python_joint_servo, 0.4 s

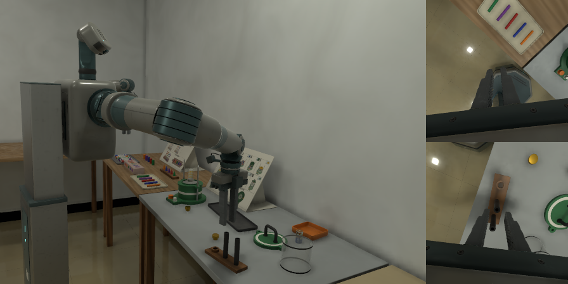R joints 71 97 -89 127 -99 74 -64, 348 -526 909, 0 0 -100, 99 10 0, 33. L joints 107 84 -93 131 100 -99 -90, 392 435 1077, 0 0 -100, 67 -74 0, 16. Torso joints 742. Base. Camera -354 -1345 1348, 60 78 -16, 80 -60 4
right.servo_j([1.243, 1.688, -1.557, 2.218, -1.732, 1.297, -1.120])
right.gripper.move(0.033)
left.servo_j([1.868, 1.460, -1.630, 2.292, 1.753, -1.728, -1.563])
left.gripper.move(0.016)
torso.move(0.742)
base.move(0.000, 0.000, 0.000)

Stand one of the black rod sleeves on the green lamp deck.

right.servo_j([1.186, 1.655, -1.609, 2.190, -1.799, 1.208, -1.096])
